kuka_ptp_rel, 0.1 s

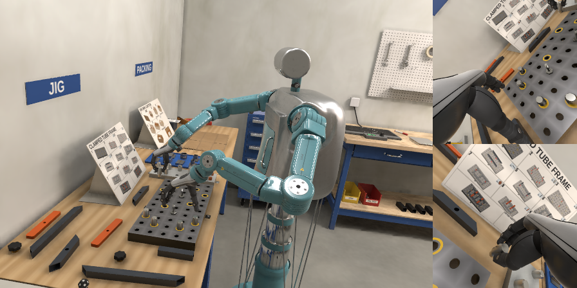R joints 75 29 -98 78 38 -57 79, 588 -181 93, 0 -1 -100, 99 -17 0, 16, tips 15 31 124, 24 62 126, 7 62 126. L joints 24 56 -26 113 51 -65 16, 462 300 168, 0 0 -100, -94 34 0, 96, tips 15 12 123, 21 -106 124, 4 -106 125. Torso joints 429. Base. Camera 442 1331 733, -8 -95 -30, -99 5 10

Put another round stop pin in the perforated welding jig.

R: PTP_REL {A1 -0.35, A2 -2.28, A3 0.37, A4 0.72, A5 -0.94, A6 -2.54, A7 1.86}
R: GRIP(1.4)
